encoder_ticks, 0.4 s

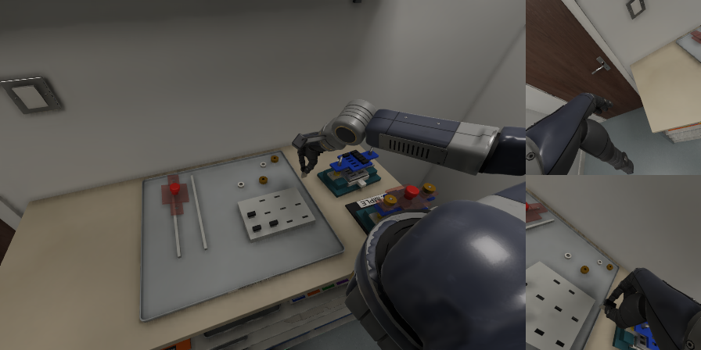R joints 92 99 -98 106 76 -47 35, 450 -433 148, 1 0 -100, 98 -22 1, 0, tips 15 35 124, 16 56 126, 6 45 63, -10 42 56, -22 41 51. L joints 94 89 -44 98 93 -99 4, 368 451 346, 0 0 -100, -100 0 0, 96, tips 15 12 123, 21 -106 124, 4 -106 125, -13 -107 122, -28 -104 102. Torso joints 601. Base. Head -34 44. Camera 100 -46 607, 59 -41 -70, -57 -83 0
3096,3170,933,3250,2911,1512,2442,0,15,35,124,16,56,126,6,45,63,-10,42,56,-22,41,51,3117,3057,1549,3162,3102,921,2097,96,15,12,123,21,-106,124,4,-106,125,-13,-107,122,-28,-104,102,601,0,0,2048,1657,2548

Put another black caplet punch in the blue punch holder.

3136,3157,996,3062,3122,1474,2110,0,16,46,120,18,46,122,6,45,63,-10,43,56,-21,41,51,3116,3058,1550,3161,3102,921,2097,96,15,12,123,21,-106,124,4,-106,125,-13,-107,122,-28,-104,102,601,0,0,2048,1657,2548
